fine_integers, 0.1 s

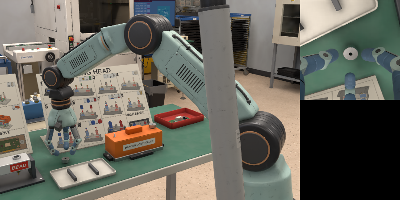R 556 155 909, 0 -1 -100, 94 34 0, 40, tips 0 -28 146, 24 14 147, -24 14 146. Base. Camera -362 715 1394, 66 -70 -29, -73 -69 0
55644,15454,90927,18082,25671,-87,4022,0,-2793,14650,2444,1379,14678,-2449,1423,14644,0,0,0

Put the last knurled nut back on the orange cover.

55649,15465,89357,18103,25657,-81,4044,0,-2759,14627,2405,1356,14674,-2428,1463,14643,-3,25,-1
